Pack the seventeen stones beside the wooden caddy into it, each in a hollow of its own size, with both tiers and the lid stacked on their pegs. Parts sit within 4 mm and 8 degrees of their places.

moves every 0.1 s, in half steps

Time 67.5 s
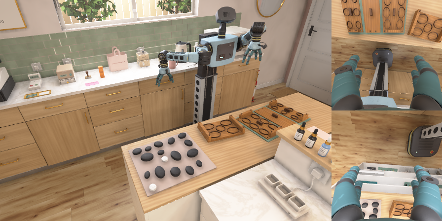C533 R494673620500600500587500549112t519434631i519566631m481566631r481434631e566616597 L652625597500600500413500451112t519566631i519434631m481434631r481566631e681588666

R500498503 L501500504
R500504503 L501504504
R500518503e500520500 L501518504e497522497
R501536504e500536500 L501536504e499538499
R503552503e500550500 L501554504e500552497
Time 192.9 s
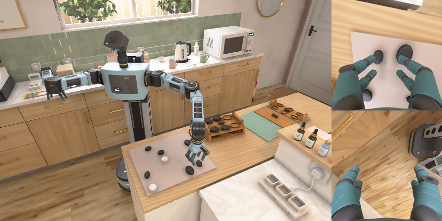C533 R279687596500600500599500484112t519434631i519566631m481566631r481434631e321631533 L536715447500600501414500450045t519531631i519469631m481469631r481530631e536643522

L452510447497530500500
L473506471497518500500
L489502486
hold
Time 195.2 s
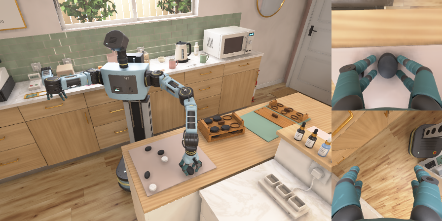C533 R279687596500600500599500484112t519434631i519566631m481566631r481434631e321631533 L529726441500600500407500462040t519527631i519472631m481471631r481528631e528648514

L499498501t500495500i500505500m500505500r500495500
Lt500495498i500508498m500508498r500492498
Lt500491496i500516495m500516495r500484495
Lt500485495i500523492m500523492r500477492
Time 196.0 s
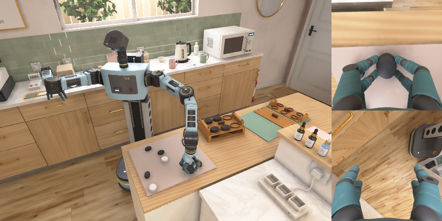C533 R279687596500600500599500484112t519434631i519566631m481566631r481434631e321631533 L529723441500600500407500462030t519522630i519476631m481476631r481523631e529647514

L523432522500490500500
L548438548500476500500
L574454573500464500500
L598466594501452501500
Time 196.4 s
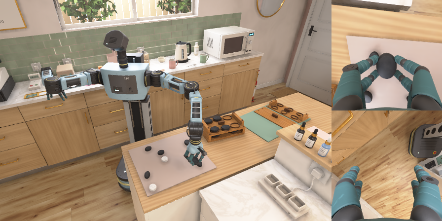C533 R278687596500600500599500484112t519434631i519566631m481566631r481434631e321631533 L537713449501600499414500449030t519522630i519476631m481476631r481523631e537643523

L613472608501446501500
L618474614501444501500
L618476616501442501500
L618476616501442501500
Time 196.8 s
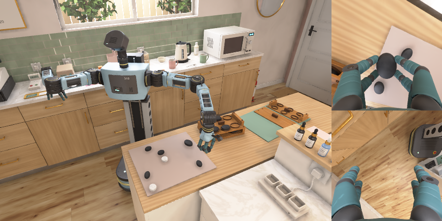C533 R279687596500600500599500484112t519434631i519566631m481566631r481434631e321631533 L557709468500600500435500424030t519522630i519476631m481476631r481523631e548641541

L618476616500442500500
L621476616500442500500
L620476618503442500500
Re500500500 L620474615503442500500e508502575
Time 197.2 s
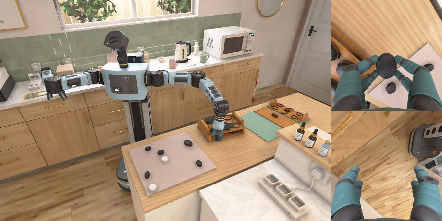C533 R279687596500600500599500484112t519434631i519566631m481566631r481434631e321631533 L577705488500600499464499407030t519522630i519476631m481476631r481523631e552640558

L618474616503442500500
L618476616500442500500
L618476616500442500500
L615476614501444499500
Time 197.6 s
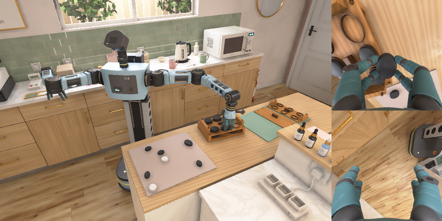C533 R279687596500600500599500484112t519434631i519566631m481566631r481434631e321631533 L597701508499600499498499400030t519522630i519476631m481476631r481523631e552641569

L610478608501446499500
Re499500501 L595488594501454499500e500504500
L577502576501462499500
L550522549501476499500
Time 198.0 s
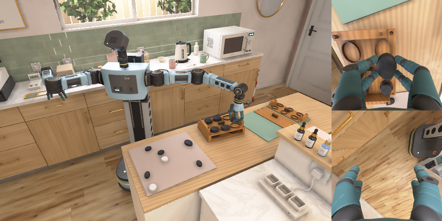C533 R279687596500600500599500484112t519434631i519566631m481566631r481434631e321631533 L612700523499600499524500403030t519522630i519476631m481476631r481523631e552641570

L527538527501486499500
L510534510
L503522503500498497500
hold
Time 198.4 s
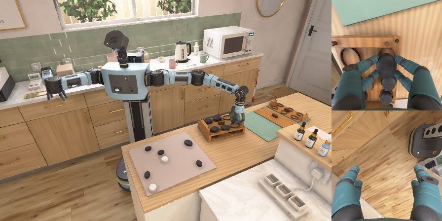C533 R279687596500600500599500484112t519434631i519566631m481566631r481434631e321631533 L615705525499600500528500404030t519522630i519476631m481476631r481523631e552642567

L499502501
hold
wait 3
Lt499488497i501522492
L497496503
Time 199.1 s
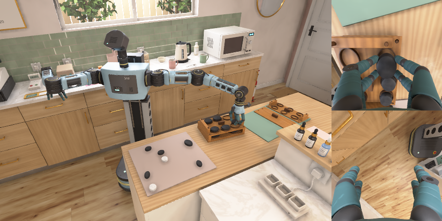C533 R279687596500600500599500484112t519434631i519566631m481566631r481434631e321631533 L615706525500600500528500404030t519522630i519476631m481476631r481523631e552642568

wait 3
L499498501
hold
hold
L499506501
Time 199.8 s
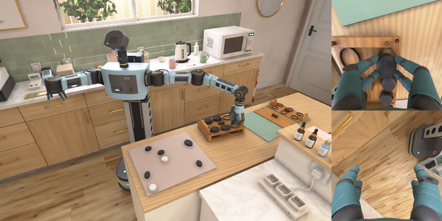C533 R279687596500600500599500484112t519434631i519566631m481566631r481434631e321631533 L614706525500600500528500404030t518523630i519476631m481476631r481523631e552642568

L499516501
L499522501500502500500
L500522503
L500518500
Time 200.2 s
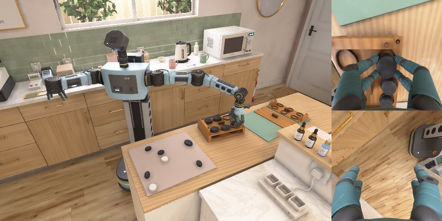C533 R279687596500600500599500484112t519434631i519566631m481566631r481434631e321631533 L614709525500600500527500404030t518523630i519476631m481476631r481523631e552642567

L499512501
hold
L499502501t500491498i500517495m500517495r500484495
Lt500497500i500506499m500506499r500494499
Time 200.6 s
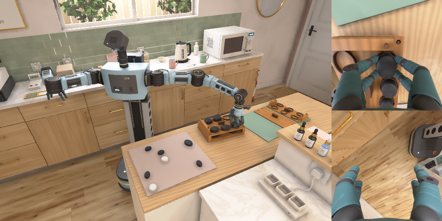C533 R279687596500600500599500484112t519434631i519566631m481566631r481434631e321631533 L614711525500600500527500404030t518523631i519477631m481476631r481523631e552642567

Lt500501500i500499500m500499500r500501500
Lt500503500i500497500m500497500r500503500
Lt500504500i500495500m500495500r500504500
hold
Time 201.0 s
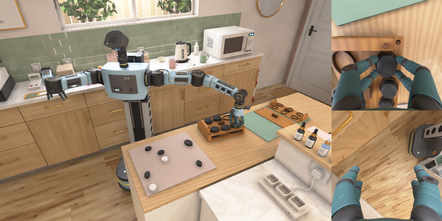C533 R279687596500600500599500484112t519434631i519566631m481566631r481434631e321631533 L614711525500600500527500404036t519526631i519474631m481473631r481527631e552642566

hold
Lm500499500
Lt500501500r500501500
Lt500502500i500499500r500501500
hold
Lm500499500r500501500
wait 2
L499482501
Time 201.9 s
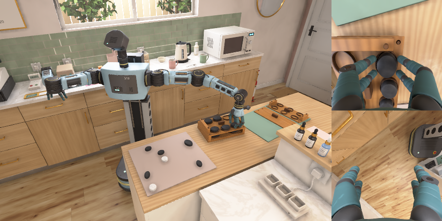C533 R279687596500600500599500484112t519434631i519566631m481566631r481434631e321631533 L614711525500600500527500404043t519530631i519471631m481470631r481529631e552642567

L496464501t500501500i500498500m500499500r500502500
L483446497500504500500
L465438490500512500500t500501500e497492540
L429448481500526500500e495496559
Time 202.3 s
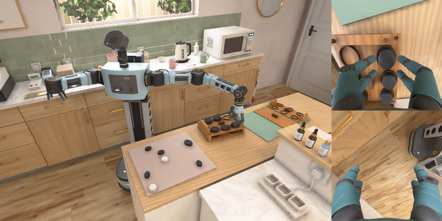C533 R279687596500600500599500484112t519434631i519566631m481566631r481434631e321631533 L612704524500600500525500403045t519530631i519469631m481470631r481531631e552641570

L394464468500538500500e493500564
L362478457500548500500e491498564
L345484452501554501500e490496550
L336488450500558503500e493498533
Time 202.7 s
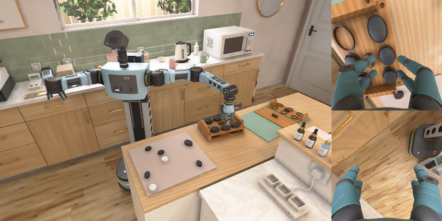C533 R279687596500600500599500484112t519434631i519566631m481566631r481434631e321631533 L592699517501600500500500400046t519531631i519469631m481470631r481531631e550640581

L334492449500560503500e496498518
L334496449500560503500e500498500
L336502450500558503500e503500486
L343516455501554504500e507500470
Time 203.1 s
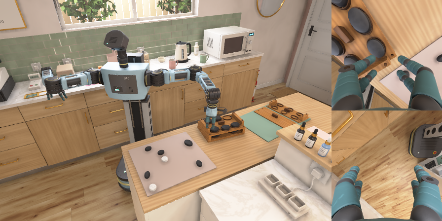C533 R279687596500600500599500484112t519434631i519566631m481566631r481434631e321631533 L565698507502600500466501406046t519531631i519469631m481470631r481531631e550640583

L354536457501552504500e507504459
L370564461501546504500
L385582466499540504500
L408582474499532504500
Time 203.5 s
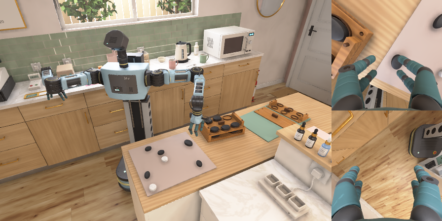C533 R279687596500600500599500484112t519434631i519566631m481566631r481434631e321631533 L542707500501600501441501419046t519531631i519469631m481469631r481531631e551640574

L429566481499526504500
L455544489499516501500
L475524497499510501500
L489510500
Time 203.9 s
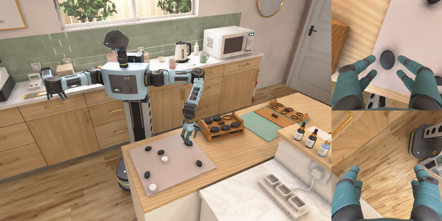C533 R279687596500600500599500484112t519434631i519566631m481566631r481434631e321631533 L533716497501600500432501427046t519531631i519469631m481469631r481531631e552640568

hold
hold
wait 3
L501500501
hold
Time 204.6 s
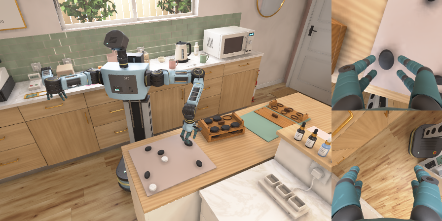C533 R279687596500600500599500484112t519434631i519566631m481566631r481434631e321631533 L532716497500600500431500427046t519531631i519469631m481469631r481531631e552640568

hold
hold
L499510504
L497522506500498500500
L496538507
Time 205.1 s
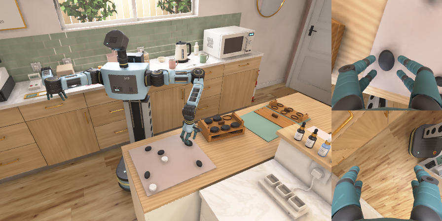C533 R279687596500600500599500484112t519434631i519566631m481566631r481434631e321631533 L532719497500600500432500427046t519531631i519469631m481469631r481531631e552640567

L497544506
L499540504
L500528503
L500516503
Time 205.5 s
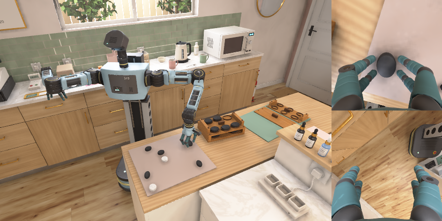C533 R279687596500600500599500484112t519434631i519566631m481566631r481434631e321631533 L532725497500600500432500427046t519531631i519469631m481469631r481531631e552640565

Lt500494500i500505500m500506500r500494500
Lt500488500i500511500m500511500r500488500
L501498501t500490500i500511500
Lt500497499i500506499m500506499r500494499
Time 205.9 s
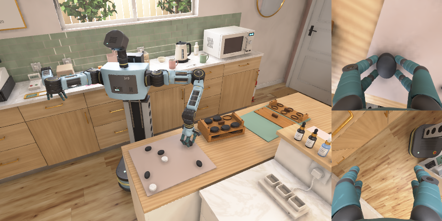C533 R279687596500600500599500484112t519434631i519566631m481566631r481434631e321631533 L532726497500600500432500427033t519524632i519475631m481475632r481524632e552640565

Lt500493497i500512496m500514496r500488496
Lt500487495i500521493m500522492r500479492
L499494501t500486495i500521492m500522491r500478491
L499482501t500487496r500479492
